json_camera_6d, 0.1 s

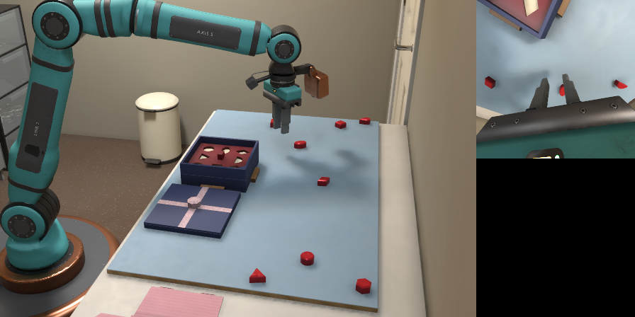R 115 -86 1460, 1 89 46, -50 -39 77, 27. Base. Camera 695, -1 -89 -46
{"arm": {"position": [0.115, -0.086, 1.460], "rotation": [-0.864, 0.236, -0.445, -0.504, -0.391, 0.770], "gripper": 0.027}, "base": [0.000, 0.000, 0.000]}

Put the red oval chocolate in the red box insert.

{"arm": {"position": [0.165, -0.081, 1.501], "rotation": [-0.962, 0.136, -0.236, -0.272, -0.437, 0.858], "gripper": 0.027}, "base": [0.000, 0.000, 0.000]}
